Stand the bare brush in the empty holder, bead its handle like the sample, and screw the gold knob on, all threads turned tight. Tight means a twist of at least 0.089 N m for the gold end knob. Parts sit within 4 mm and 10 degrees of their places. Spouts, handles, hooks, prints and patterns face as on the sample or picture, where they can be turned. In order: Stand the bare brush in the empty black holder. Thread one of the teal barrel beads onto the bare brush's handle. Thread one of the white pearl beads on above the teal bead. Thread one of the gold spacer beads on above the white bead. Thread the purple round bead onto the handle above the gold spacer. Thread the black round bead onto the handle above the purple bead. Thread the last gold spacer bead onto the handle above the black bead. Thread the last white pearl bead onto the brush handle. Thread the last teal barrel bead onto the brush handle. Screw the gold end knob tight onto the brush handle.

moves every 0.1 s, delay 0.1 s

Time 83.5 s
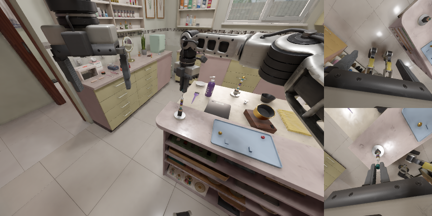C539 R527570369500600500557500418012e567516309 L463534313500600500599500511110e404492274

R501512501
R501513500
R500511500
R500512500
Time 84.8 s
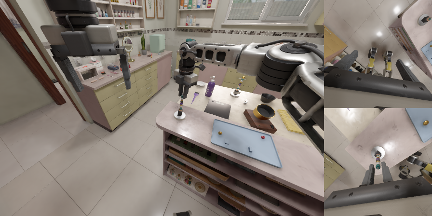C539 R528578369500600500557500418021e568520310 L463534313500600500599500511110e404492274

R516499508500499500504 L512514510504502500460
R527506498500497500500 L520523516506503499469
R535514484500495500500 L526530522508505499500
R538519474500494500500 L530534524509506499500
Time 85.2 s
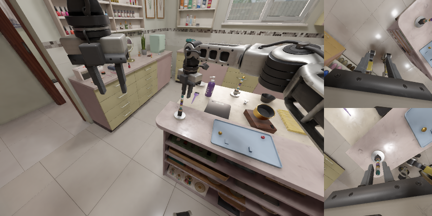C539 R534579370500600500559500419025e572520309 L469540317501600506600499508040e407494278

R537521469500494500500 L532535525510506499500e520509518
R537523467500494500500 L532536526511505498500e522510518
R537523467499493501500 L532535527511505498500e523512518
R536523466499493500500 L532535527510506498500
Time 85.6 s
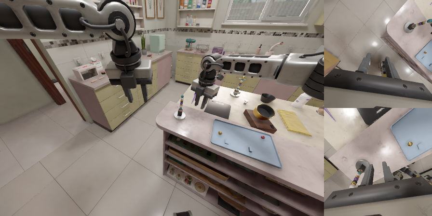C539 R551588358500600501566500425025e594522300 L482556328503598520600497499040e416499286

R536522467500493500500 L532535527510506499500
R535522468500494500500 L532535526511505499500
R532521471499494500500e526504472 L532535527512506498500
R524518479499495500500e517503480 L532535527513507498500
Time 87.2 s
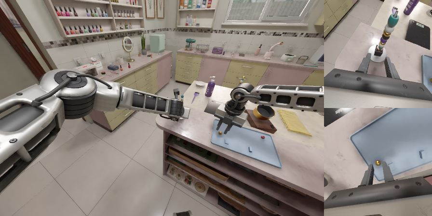C539 R574607336500600500577501436025e615528281 L525601363524571566594500466040e452530300

R500506500
R500512500
R500513500
R500511500
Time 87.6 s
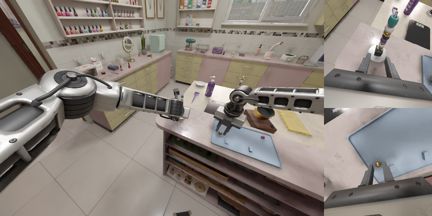C539 R574610336500600500577501436025e615529282 L525601363524571566594500466040e452530300

R500506500
hold
hold
R500500500499500500487
hold
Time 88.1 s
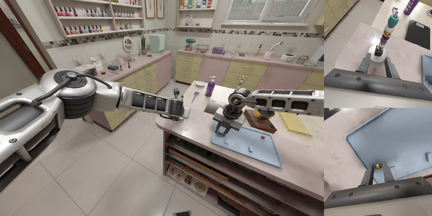C539 R574612336500600500577501436025e615530282 L525601363524571566594500466040e452530300

hold
hold
R500496500 L501503503
R500488500 L503507508
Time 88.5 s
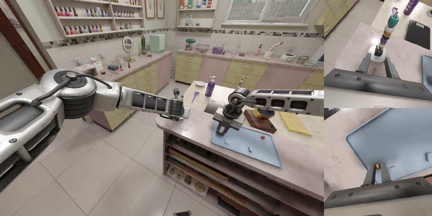C539 R574612336500600500577500436016e614530283 L525601363524571566594500466040e452530300

R497477503501499500500 L504511512
R491467507501497500500 L505512514
R485461510500496499500 L505511514e510517497
R480459514499495500500 L504509511e507516497
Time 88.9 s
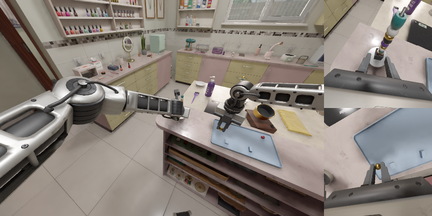C539 R573603338500600500578501437016e615528282 L527605368524571566594500466040e456535299

R476461517499494500500 L502506507e504512498
R472464519500493500500
R469468522501493500500 L500500501501501500478
R467472524500494500500
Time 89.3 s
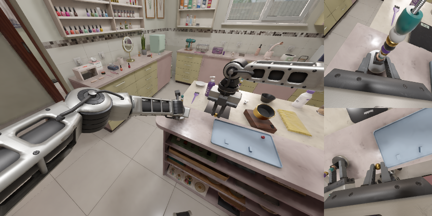C539 R562586345500600500583500445016e608521289 L528608371524571566594500466040e459540299

R465476525500494500500e465485524 L499500500500500500500
R463479526500494500500e462488523
R463482526501494500500e460493522
R464485525501494500500
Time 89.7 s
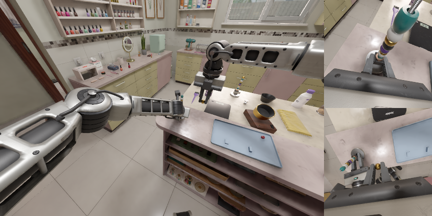C539 R547575356500600499588500453016e593516300 L528608371525570567594500465024e458540299

R467488523500495500500
R471493520500496500500
R477497516
R483499512501498500500
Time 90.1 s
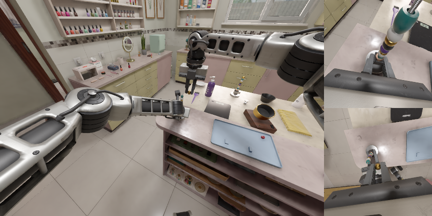C539 R533569366500600499592500460016e575515307 L528608371525570567594500465024e458540299

R489500508
R495500504
R499500501
hold
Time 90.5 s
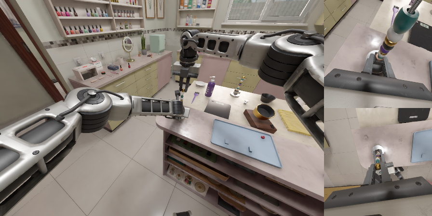C539 R527569369500600500592500462016e567516309 L528608371525570566594500465024e458540299

hold
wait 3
R500505500
R500510500
R500511500
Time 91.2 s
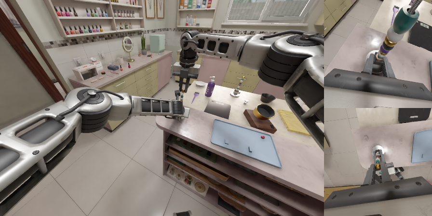C539 R527571370500600500592500462016e568517309 L528608371525571566594500465024e458540299

R500508500
R500506500
R500505501500504500500
R500503501500523500500
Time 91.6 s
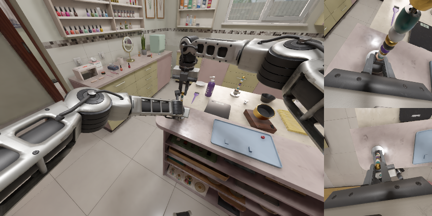C539 R527574370500600500592500461016e568518310 L528608371525570566594500465024e458540299

R500503500500544500500
R500503500500553500500
R500502500500555500500
R500502500499556500500e498495499
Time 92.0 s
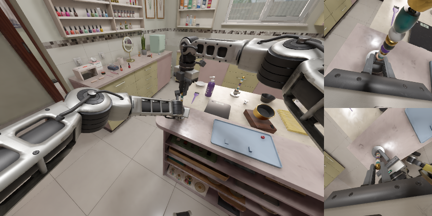C539 R527574370500600500551500414016e568518310 L528608371525570567594500465024e458540299

R500503500500556500500
R500503500500556500500
R500502500500556500500
R500502500500556500500
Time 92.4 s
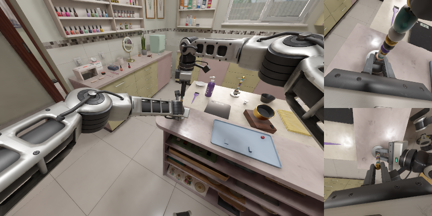C540 R529578369500600500471500404016e569520309 L529612370524570567594500466024e460544297

R500502500500555500500
R500502500500555500500
R500502500500556500500
R500502500500556500500e497494499
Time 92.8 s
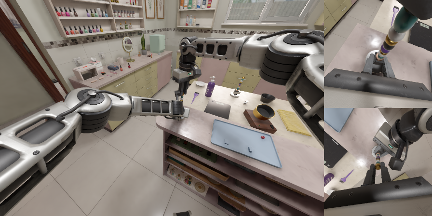C540 R529578369500600500410500457016e569519309 L529612370524570567594500466024e460544297

R500502500499556500500
R500502500499556500500
R500502500500556500500
R500502500500555500500
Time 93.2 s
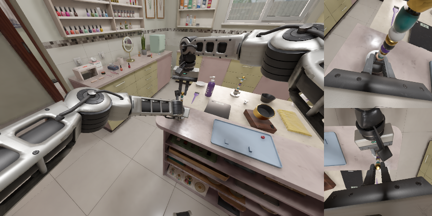C539 R527574370500600500408500540016e566513309 L528608371525570567594500465024e458540299

R500502500500555500500
R500502500500556500500
R500502500500556500500
R500502500499556500500e494494499
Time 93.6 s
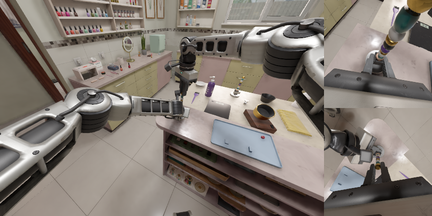C539 R527574370500600500468500595016e565511309 L528608371525570567594500465024e458540299

R500502500499556500500
R500502500500555500500
R500502500500551500500
R500502500500533500500
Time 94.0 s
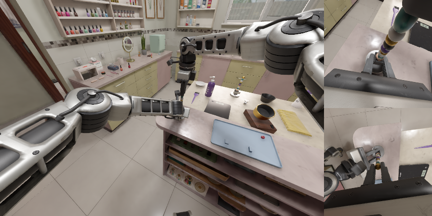C539 R527574370500600500547500588016e563509308 L528608371525570567594500465024e458540299

hold
hold
hold
R500500500
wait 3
R500500500500500500510
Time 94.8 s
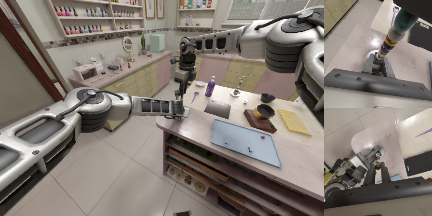C539 R527574370500600500564500577016e563508308 L528608371525570567594500465024e458540299

R500500500500500500507
hold
hold
R500501500500492500500
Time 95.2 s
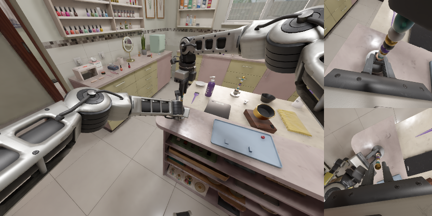C539 R527574370500600500564500577023e563508308 L528608371525570567594500465024e458540299

R500502500500471500500
R501502500500453500500
R501501500500447500500
R500500500500446500500
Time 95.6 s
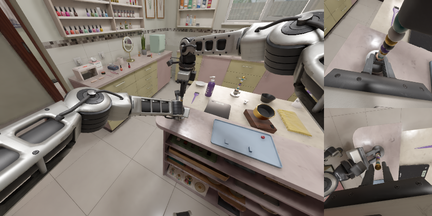C539 R527575370500600500529500596023e564509308 L528608371525570567594500465024e458540299

R500500500500446500500
R500500500500446499500
R500500500500446500500
R500500500500446500500
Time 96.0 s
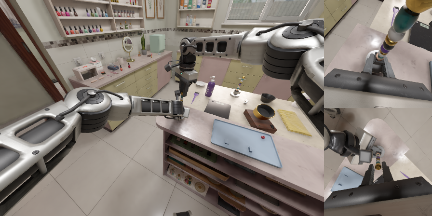C539 R527575370500600500450500587023e565512309 L528608371525570567594500465024e458540299

R501500500500446500500
R499500500500445500500
R499500500500445500500e500501500
R500500500500446500500
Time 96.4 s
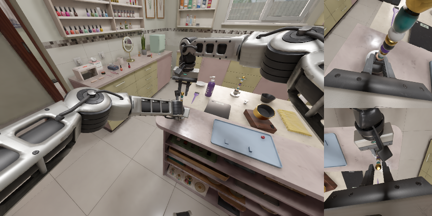C539 R527575370500600500402500522023e566514309 L528608371525570567594500465024e458540299

R500500500500446500500
R501501500500446500500
R500500500500446500500
R500500500500446501500
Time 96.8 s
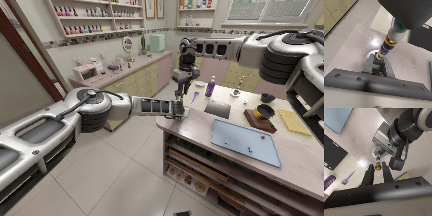C539 R527575370500600500417500444023e567515309 L528608371525570567594500465024e458540299

R500500500500446500500
R500500500500446500500
R500500500500446500500
R501500500500446500500
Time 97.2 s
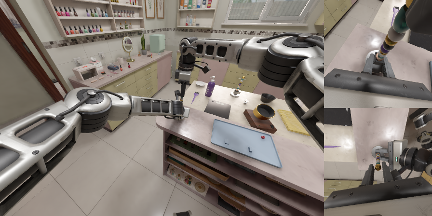C539 R527575369500600500485500401023e567517310 L528608371525570567594500465024e458540299

R500500500500446500500e500500500
R499500500500446500500
R499500500500446500500
R500501500500446500500
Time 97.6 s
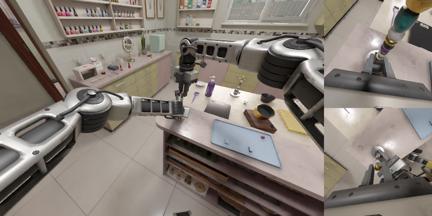C539 R527575370500600500562500421023e568518310 L528608371525570567594500465024e458540299

R500500500500445500500
R500500500500445500500
R500500500500446500500
R501500500500455500500
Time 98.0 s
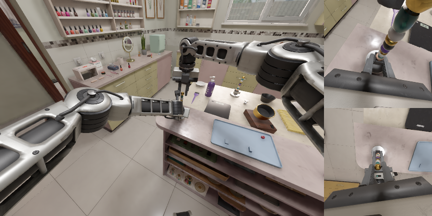C539 R527575369500600500600500492023e568520310 L528608371525570567594500465024e458540299

R500500500500475500500
R500500500
hold
R500500500500501500489
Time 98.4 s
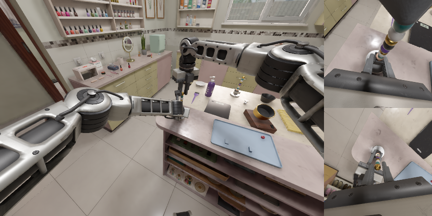C539 R527575370500600500594500534023e569521310 L528608371525570567594500465024e458540299

hold
hold
hold
R500500500500508500500
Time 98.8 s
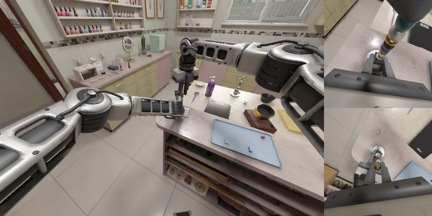C539 R527575370500600500594500533016e569520310 L528608371525570567594500465024e458540299

R500500500500529500500
R500500500500547500500e498494500
R500500500500554500500
R500500500500555500500
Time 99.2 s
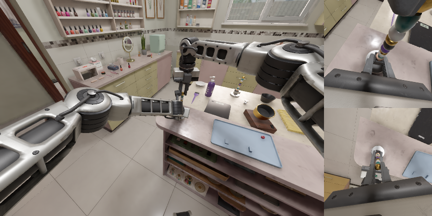C539 R527575369500600500600500494016e568519310 L528608371525570567594500465024e458540299

R500500500500555500500
R500500500500555500500
R500500500500555500500
R500500500500555500500
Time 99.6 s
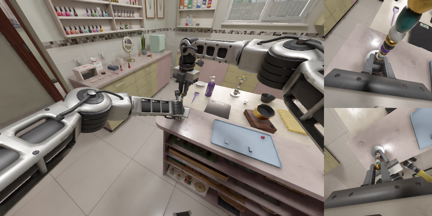C539 R527575369500600500563500422016e568518310 L528608371525570567594500465024e458540299

R500500500500555500500
R500500500500555500500
R501500500500555500500e498494500
R501500501500555500500
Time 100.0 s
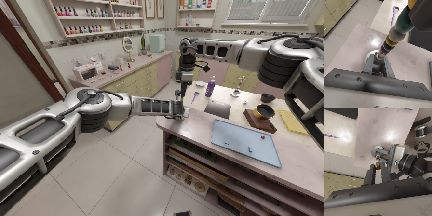C539 R527575369500600500485500401016e568517310 L528608371525570567594500465024e458540299

R500500501500555499500
R500500500500555499500
R500500500500555500500
R501500500500554500500
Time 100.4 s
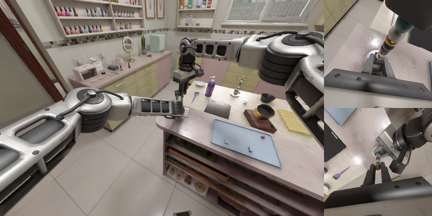C539 R527575369500600500417500445016e567516309 L528608371525570567594500465024e458540299

R500500500500554500500
R500500500500555499500e496493499
R500500500500555499500
R500500500500555499500
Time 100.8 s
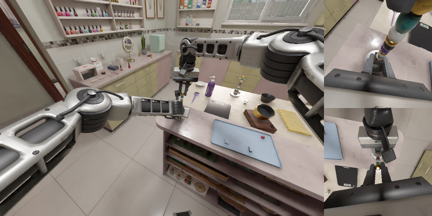C539 R527575369499600500403500524016e566514309 L528608371525570567594500465024e458540299

R501500500500555500500
R501500500500555500500
R500500500500555500500
R499500500500555499500
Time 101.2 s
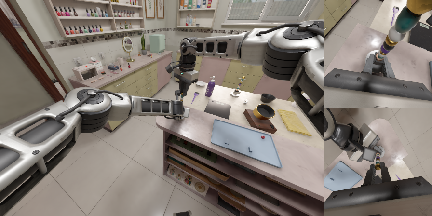C539 R528575370500600500452500588016e566512309 L528608371525570567594500465024e458540299

R500500500500555500500
R500500500500555500500
R500500500500555500500e495493498
R500500500500546500500
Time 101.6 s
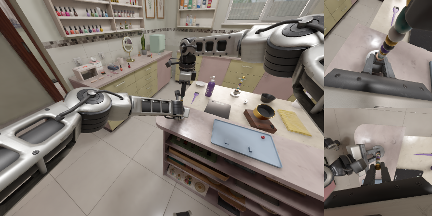C539 R527575369500600500533500594016e564510308 L528608371525570567594500465024e458540299

R500500500500525500500
hold
hold
R501500501500500500510
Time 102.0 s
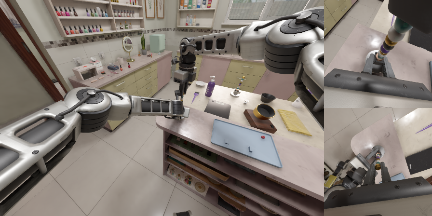C539 R527575369500600500569500572016e563508308 L528607371525570567594500465024e458540299

R501500501500500500507
R500500500
hold
R500499500500498500500
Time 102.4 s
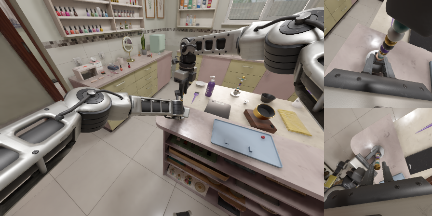C539 R527575370500600500569500572023e563508308 L528607371525570567594500465024e458540299

R500500500500481500500
R500500500500460500500
R500500500500448500500
R500500500500445500500
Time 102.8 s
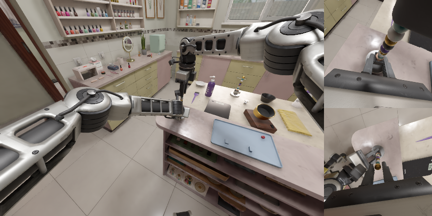C539 R527575369500600500545500589023e563509308 L528607371525570567594500465024e458540299

R500501500500445500500
R500500500500445500500
R500500500500445500500
R500500500500446500500
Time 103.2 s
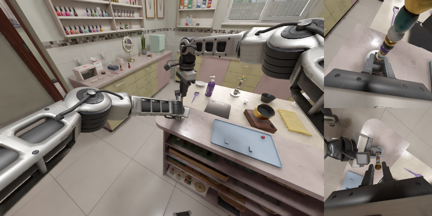C539 R527575370500600500464500593023e565512309 L528607371525570567594500465024e458540299

R500500500500446500500
R500500500500445501500e502501500
R500501500500445501500
R500500500500445500500
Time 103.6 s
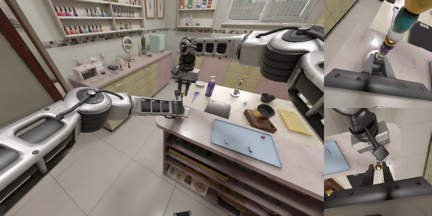C539 R527575369500600500407500537023e566513309 L528607371525570567594500465024e458540299

R500500500500445500500
R500500500500445500500
R500500500500445500500
R500500500500445500500
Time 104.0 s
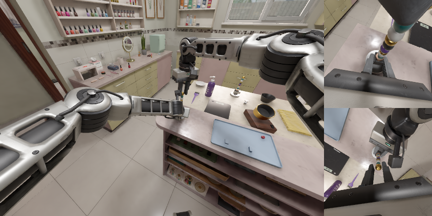C539 R527575369500600500410500456023e567515309 L528608371525570567594500465024e458540299

R500500500500445500500
R500500500500445501500
R500500500500446501500
R500500500500446500500e501500499
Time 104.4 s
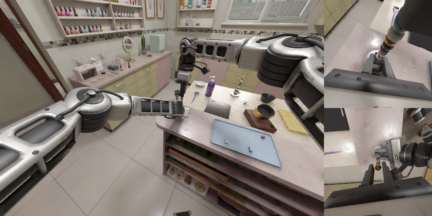C539 R527575370500600500472500404023e567517310 L528608371525570567594500465024e458540299

R500500500500445500500
R500500500500445500500
R500500500500445500500
R500500500500445500500
